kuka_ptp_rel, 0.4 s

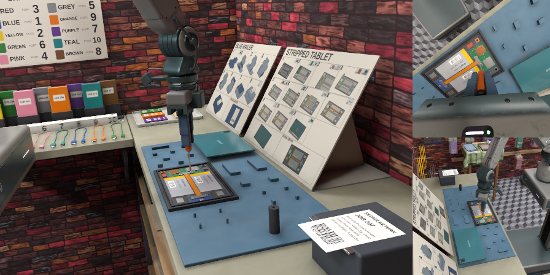R joints -4 41 20 109 -22 34 -117, 520 162 94, 0 1 -100, 43 90 1, 15. Torso joints 572. Base. Camera 406 -747 359, 17 95 -28, 98 -19 -8

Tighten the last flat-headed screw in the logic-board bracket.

PTP_REL {A1 -9.51, A2 -1.19, A3 -12.01, A4 -0.26, A5 13.64, A6 -1.13, A7 39.35}
GRIP(0.0)
